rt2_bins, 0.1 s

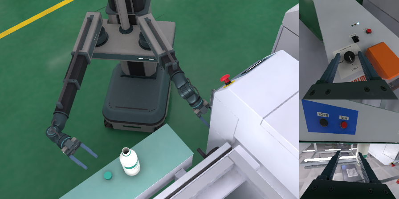R 885 37 942, 49 87 5, -87 49 0, 54. L 543 577 767, 31 66 -68, -66 67 34, 56. Camera 1350 492 2229, -53 -16 -84, -15 98 -9

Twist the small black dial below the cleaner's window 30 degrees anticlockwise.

0 128 128 128 128 128 128 82 129 129 128 128 128 128 77
